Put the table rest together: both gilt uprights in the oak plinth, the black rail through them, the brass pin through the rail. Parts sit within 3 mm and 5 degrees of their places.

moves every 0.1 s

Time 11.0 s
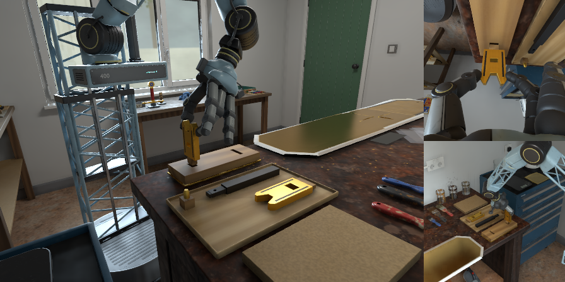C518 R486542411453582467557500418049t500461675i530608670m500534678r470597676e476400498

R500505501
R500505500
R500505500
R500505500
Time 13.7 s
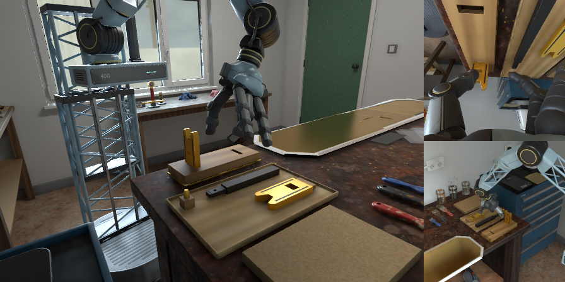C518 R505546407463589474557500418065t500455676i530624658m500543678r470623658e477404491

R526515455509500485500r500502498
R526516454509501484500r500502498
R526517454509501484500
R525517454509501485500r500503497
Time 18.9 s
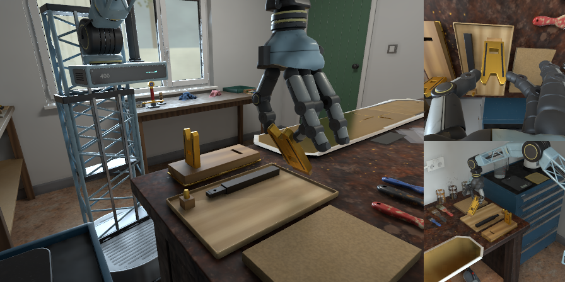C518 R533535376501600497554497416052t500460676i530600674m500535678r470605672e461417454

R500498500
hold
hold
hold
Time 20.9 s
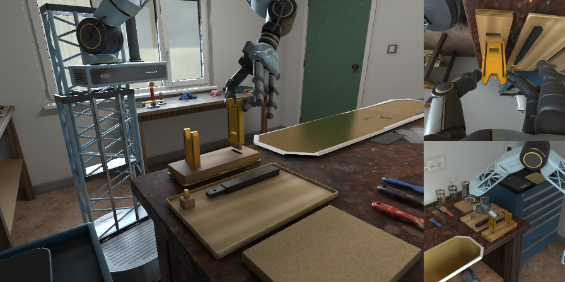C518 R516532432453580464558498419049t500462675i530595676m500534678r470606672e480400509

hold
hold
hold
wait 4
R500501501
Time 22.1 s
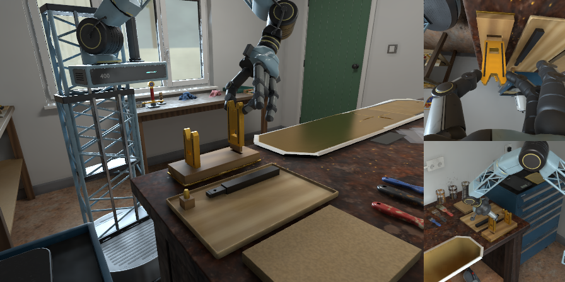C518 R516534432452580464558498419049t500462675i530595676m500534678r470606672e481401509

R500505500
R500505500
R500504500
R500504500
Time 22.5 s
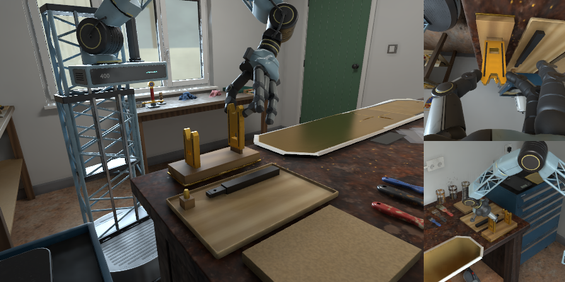C518 R517536432452580464558498419049t500462675i530595676m500534678r470606672e482402509

R500505500
R499505500
R499505500
R500504500
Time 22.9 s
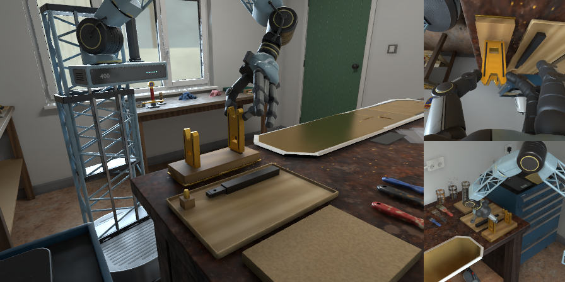C518 R516539432452580464558498419049t500462675i530595676m500534678r470606672e483404509

R500505500
hold
hold
R500500500
hold
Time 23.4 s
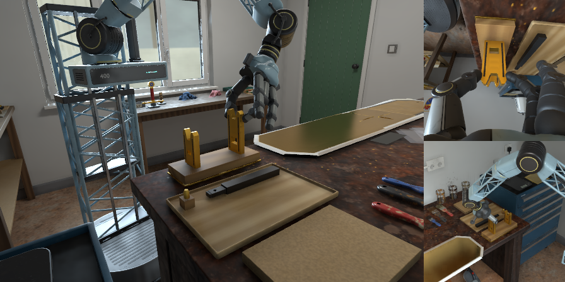C518 R517540432452580464558498419049t500462675i530595676m500534678r470606672e484405509

hold
Rt500511498m500482496r500501499
R499501500t500501500m500499500r500501500
Rt500499500m500501500r500501500
hold
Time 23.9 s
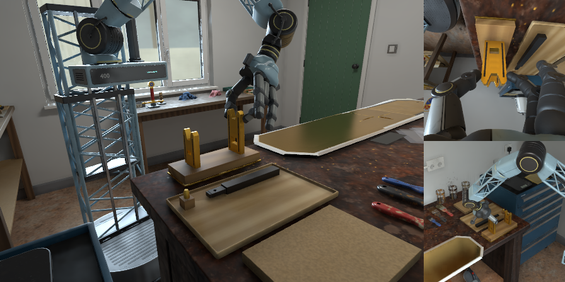C518 R517540432452580464558498419053t500460676i530595676m500537678r470606672e484405509

Rt500499500
Rt500499500m500500499
Rt500495500i500502499m500504500r500502499
Rt500490500i500515492m500510500r500508494
Ri500517491m500510500r500510493
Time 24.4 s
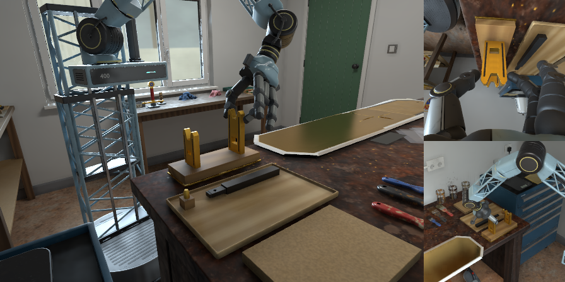C518 R516540432452580464558498419061t500456676i530599674m500540678r470607671e484405509

R503499501t500503500i500526482m500497500r500518486
R512494508t500510500m500489500
R522490512t500512500m500488500e501501502
R529491507502500496500t500511500i500504496m500489500e500502494
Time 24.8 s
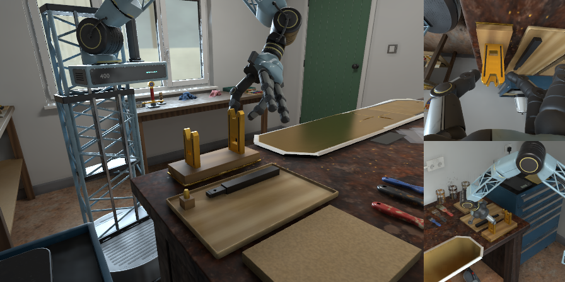C518 R522538435452580464558498419053t500460676i530623658m500536678r470624658e484405509

R530498495505500493500t500511500m500495500
R525506480508501489500t500505500m500495500
R519513470510501486500t500505500m500496500
R514516464510501485500m500496499
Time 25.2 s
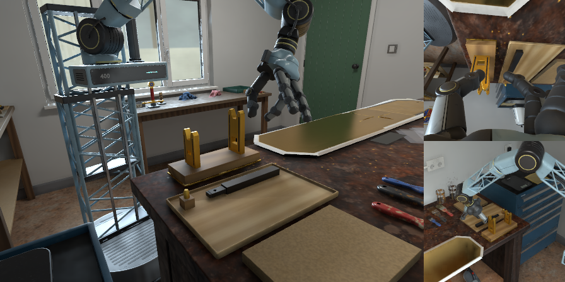C518 R533540429464589472557498418038t500468676i530624657m500529678r470624657e482407499

R511518463510500485500t500510498i500496503m500486496r500497502
R508522464510500485500t500502500i500501500m500499500r500500499
R503525464511501484500t500506499i500499502m500493499r500499500
R498528466511501484500t500498501i500502499m500506502r500503498
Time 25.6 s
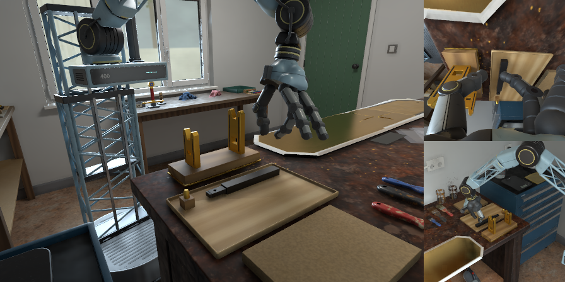C518 R537549414484598486556498417026t500473675i530625657m500523677r470623658e475411479

R495528469509501485500
R495523477507501488500
R496515486505500492500m500502501
R498507493503500495500
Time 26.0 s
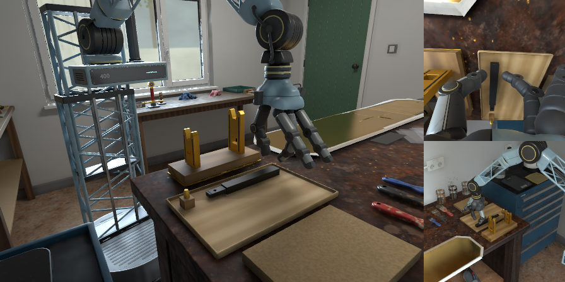C518 R535559404499600497555498417031t500472676i530625657m500526678r470625657e467415463

hold
hold
hold
hold
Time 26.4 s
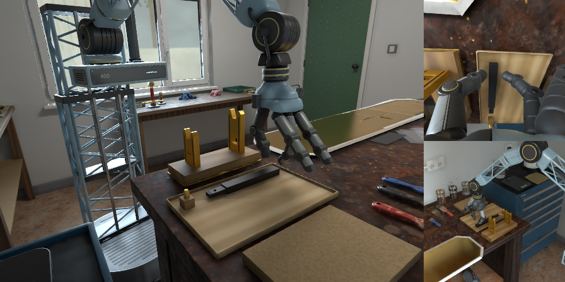C518 R535559404502600498555497416031t500472676i530625657m500527678r470625657e466415461

R499508500
R499515500
R499519500
R500517500
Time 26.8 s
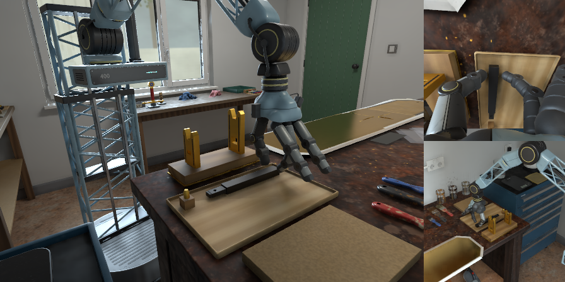C518 R535566404502600498555497416031t500472676i530625657m500527678r470625657e467419460

R500513500
R500510500
hold
hold
Rt500501500m500498500
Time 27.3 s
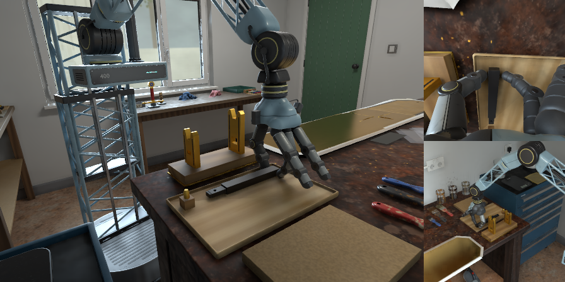C518 R535569404502600498555498416031t500472676i530625657m500527678r470625657e468421459

Rt500505500m500494500
hold
Rm500494500
Rt500505500m500494500
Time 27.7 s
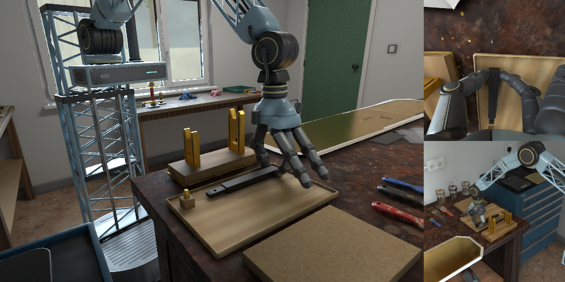C518 R535569404501600498555498416022t500475676i530625657m500521679r470625657e468421459

Rt500505500m500494500
Rt500504498i500499500m500493497r500499501
Rt500512495i500496503m500481491r500496504
R500502500t500520492i500493506m500470485r500492507
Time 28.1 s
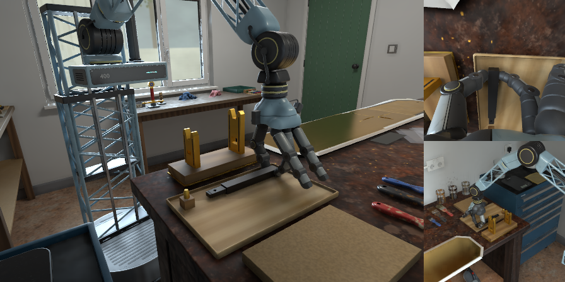C518 R535569404501600498555498416018t500476675i530619662m500518678r470623659e468421459

Rt500522491i500493506m500469484r500491507
Ri500494504r500492507
R500501499i500495504r500492506
Ri500497502m500469485r500492505
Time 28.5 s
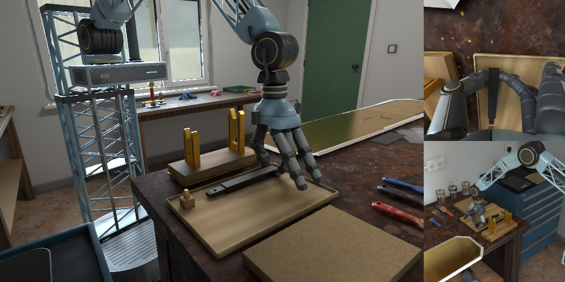C518 R535569404502600498555498416017t500477675i530609670m500518678r470613667e468421459

Ri500499500r500492505
Rr500493504
R501499500i500497502r500492504
R504488503i500493504r500493504
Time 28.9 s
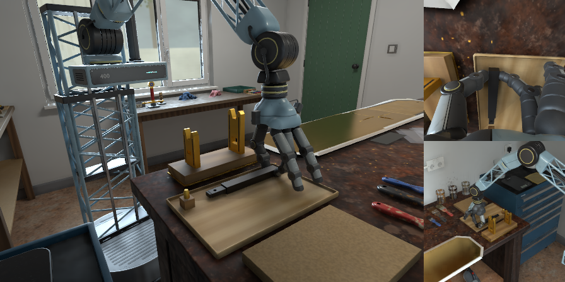C518 R535568404502600498555498416017t500477675i530607671m500518678r470603673e468421459

R508475508r500493503
R515468520i500497502r500494503
R521472530500499501500i500497501
R527483537
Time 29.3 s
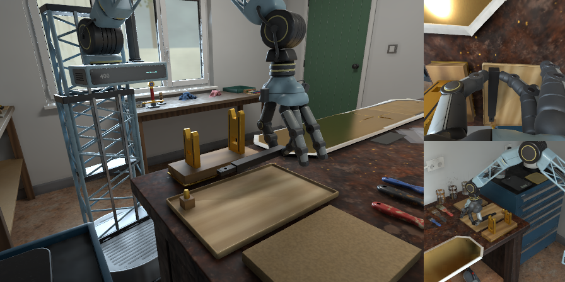C518 R543557413501600498555497417017t500477675i530601674m500518678r470596676e469414466

R529493541
R529498543i500497501r500499500
R529498543i500496502
R530498543500499500500
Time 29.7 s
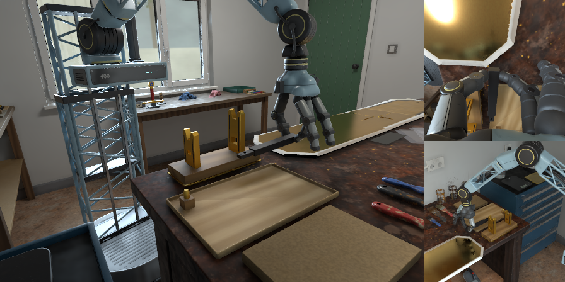C518 R556555431501600498556498417017t500477675i530597676m500518678r470595676e476413476

R529498543
R525498545
R519498546
R503500545
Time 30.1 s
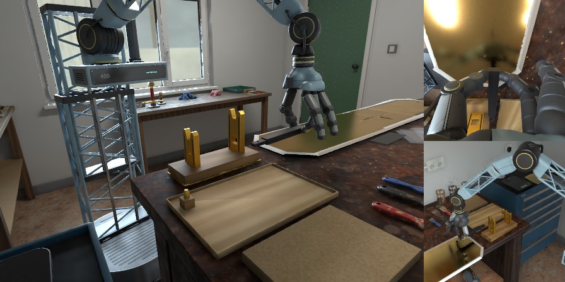C518 R565555448501600498556498417017t500477675i530595676m500518678r470595676e482413487

R488502541
R481502530
R483501517501499500500
R490501506501499500500
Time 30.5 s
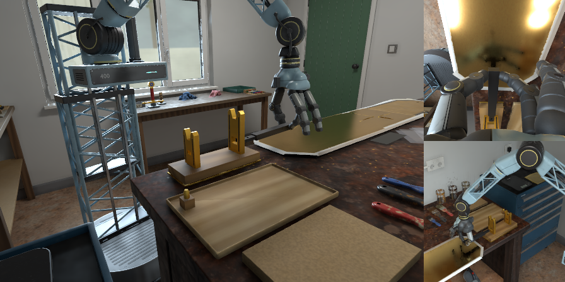C518 R559556462502600498557498418017t500477675i530595676m500518678r470595676e480407494

R496500501
hold
hold
hold
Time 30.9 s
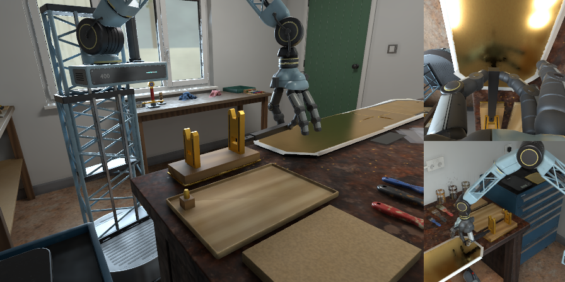C518 R559556462502600498557498418017t500477675i530595676m500518678r470595676e480406494

R497500498498500502500
R494500495497500504500
R488500491
R483500487
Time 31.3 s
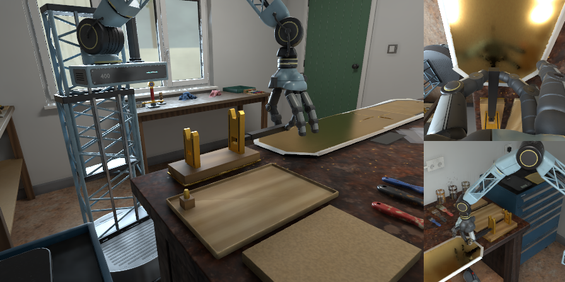C518 R556556460498600496557498418017t500477675i530595676m500518678r470595676e480406495

R479499484
R480499486
R488500492
hold
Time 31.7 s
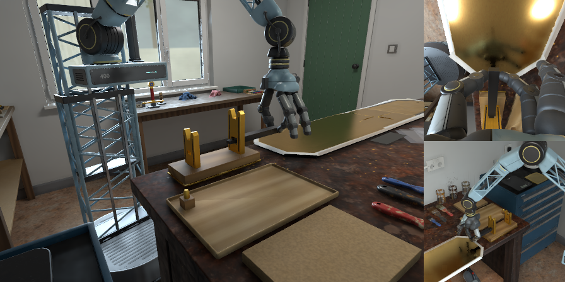C518 R548556455499600496557498418017t500477675i530595676m500518678r470595676e477404492

R500500500
hold
hold
hold
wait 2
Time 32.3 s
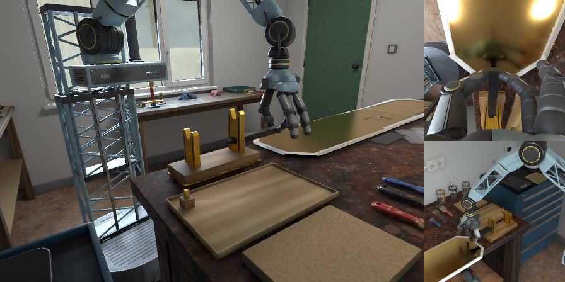C518 R548556455498600496557498418017t500477675i530595676m500518678r470595676e477404492

hold
R499499499
R498499498
R497499497
R497499497
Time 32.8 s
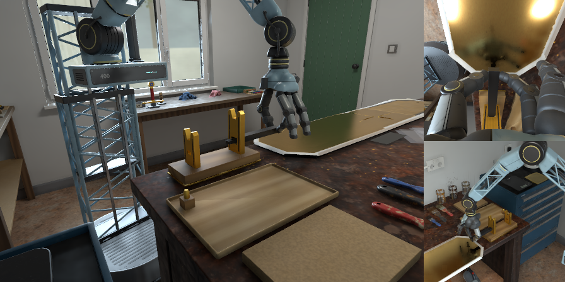C518 R548556454498600496557498418017t500477675i530595676m500518678r470595676e476403492

R497500498
R496500498
hold
hold
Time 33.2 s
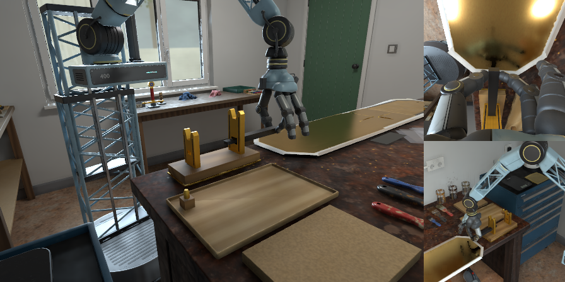C518 R546556453498600496557498418017t500477675i530595676m500518678r470595676e476403491

hold
R490500493
R480500485
R475500481
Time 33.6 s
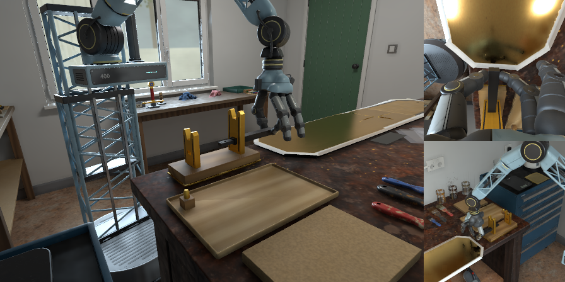C518 R542556450498600496557498418017t500477675i530595676m500518678r470595676e474402489

R475500482
R476499483
R475499483
R478500484
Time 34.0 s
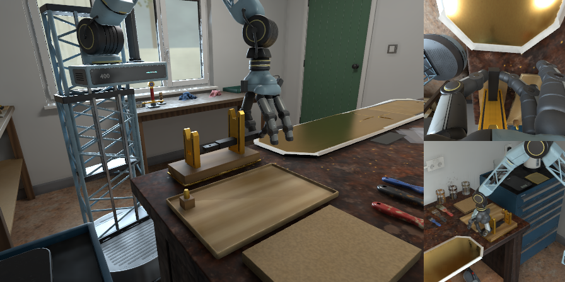C518 R532556443498600496557498418017t500477675i530595676m500518678r470595676e469399485

R482500486
R489500492
hold
hold
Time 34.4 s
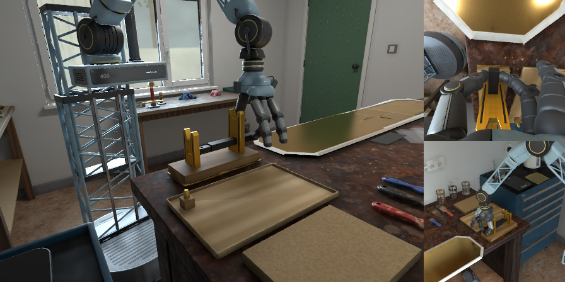C518 R526556439498600496557498418017t500477675i530595676m500518678r470595676e466398482

hold
R499499499
R497499498
R496500497
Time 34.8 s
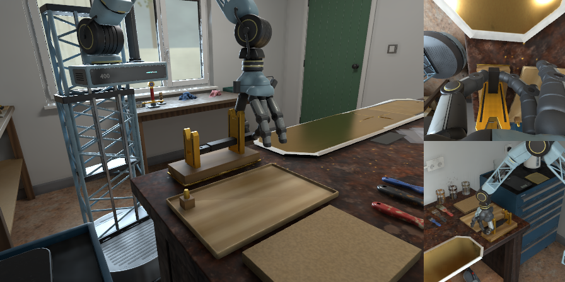C518 R526556439498600496557498418017t500477675i530595676m500518678r470595676e466397482

R496500497
R496500497
R496499497
R496500497
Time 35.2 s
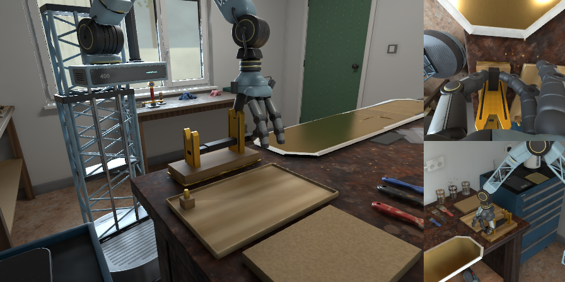C518 R524556437498600496557498418017t500477675i530595676m500518678r470595676e465397481

R496500497
R496500498
hold
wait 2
Rt500511497m500484494
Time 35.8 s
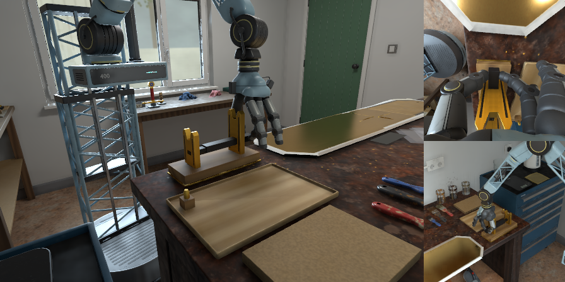C518 R523556437498600496557498418017t500477675i530595676m500518678r470595676e464397481

R499500499t500501500m500499500
Rt500499500m500501500
hold
Rt500499499m500500499
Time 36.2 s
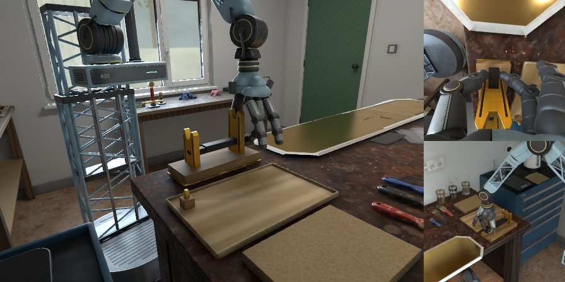C518 R523556437498600496557498418021t500475676i530595676m500520678r470595676e464397481

hold
Rt500495500i500502499m500504500r500502499
Rt500493500i500515492m500508500r500515492
Ri500520488r500520489
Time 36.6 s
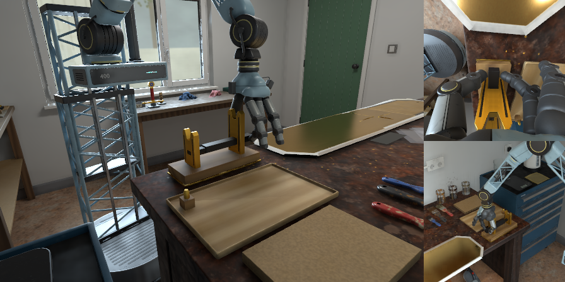C518 R523556437498600496557498418031t500471675i530603672m500525678r470603672e464397481

R501500501t500498500i500520487m500504500r500520488
R508500506t500501500i500514490r500516489
R513500512i500510492m500499500r500510492
R513500516t500502501i500506495r500506494
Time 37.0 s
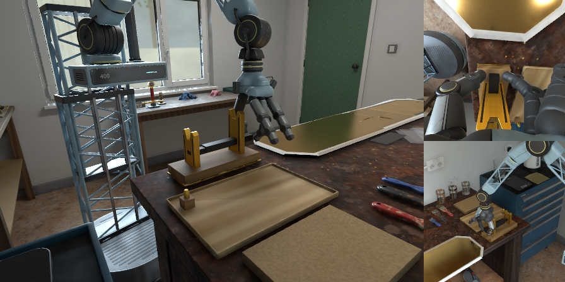C518 R526556439498600496557498418034t500470675i530621661m500528678r470621660e466397482

R507500517t500501501i500504496r500503497
R497500516
R490500513r500502499
R488500505
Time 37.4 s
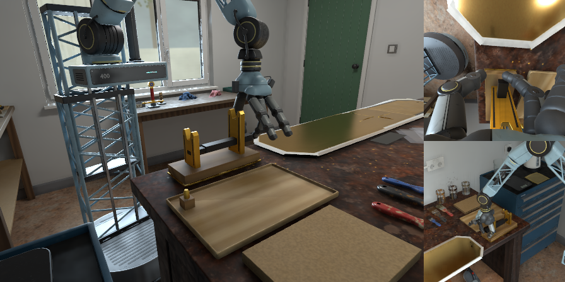C518 R525556446498600496557497418033t500471676i530624657m500527678r470625657e467396486

R489499497
R489499493
R490499492
R491500493
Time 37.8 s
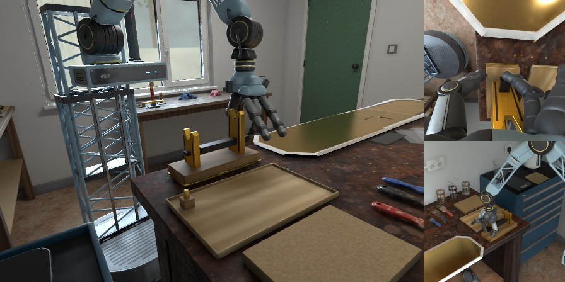C518 R521556443498600496557497418033t500471676i530624657m500527678r470625657e464394485

R491501493
R492500494
R494500496
hold
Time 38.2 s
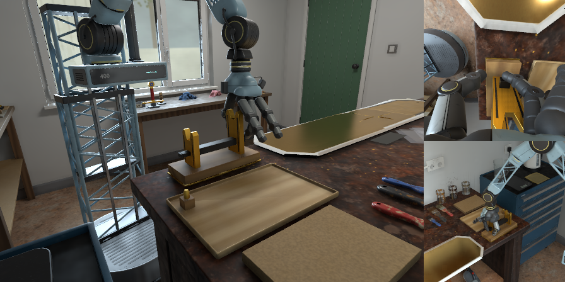C518 R518556441498600496557498418033t500471676i530624657m500527678r470625657e462394483

R499500500r500502498
hold
hold
Rr500499501
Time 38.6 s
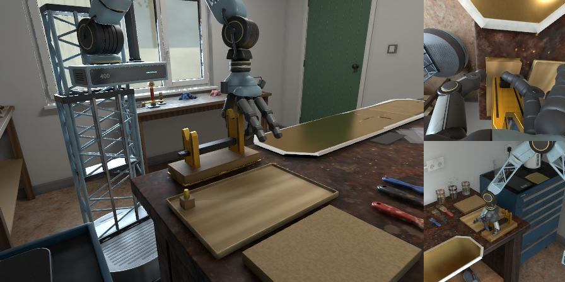C518 R517556441498600496557498418033t500471676i530624657m500527678r470627655e462394483

R503500499t500502500m500499501e500501497
R514498497t500505500m500496501e504505497
R526497493t500505500m500495500e509510497
R533496481t500501500m500498500
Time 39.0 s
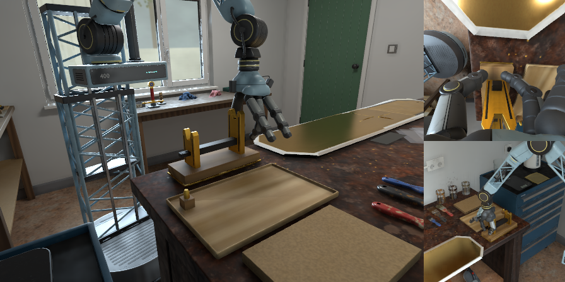C518 R523556440498600496557498418026t500474676i530624657m500524679r470625657e464396482

R533496469t500506498i500498502m500490497r500498502
R530496461t500502500i500501500m500498500r500499500
R526497458500500499500t500504499i500499501m500495498
R517497455t500508498i500494505m500489497r500497503
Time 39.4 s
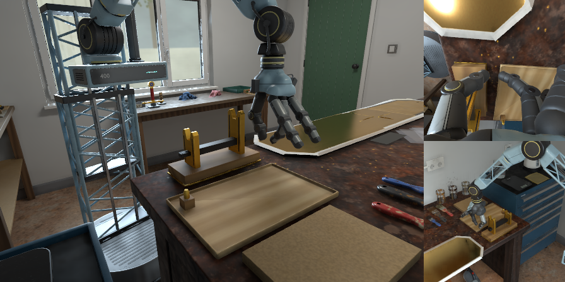C518 R536554424498600496557498418018t500477675i530625657m500519677r470621660e468405475

R505498453500500498500t500500501i500501500m500502501r500503497
R489499454t500498501i500502498
R475501459r500504496
R466502464500500499500
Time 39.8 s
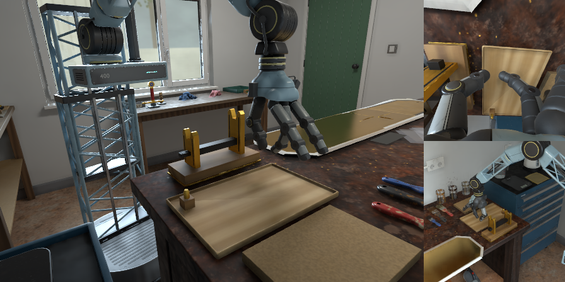C518 R531554403499600497557498418019t500478676i530624657m500520678r470624657e464411464

R462502468
R460502470500500499500
R459502471
R458503471
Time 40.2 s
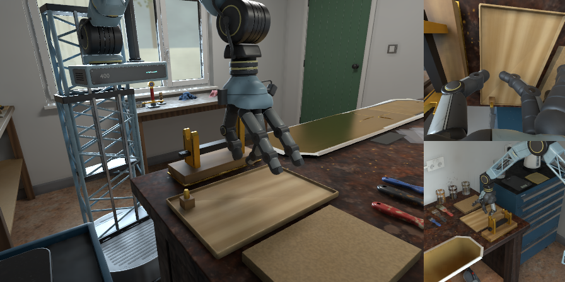C518 R513555390500600497557497418020t500478676i530625657m500520678r470624657e455409456

R459502471
R459503471501500499500
R459502471
R459503471
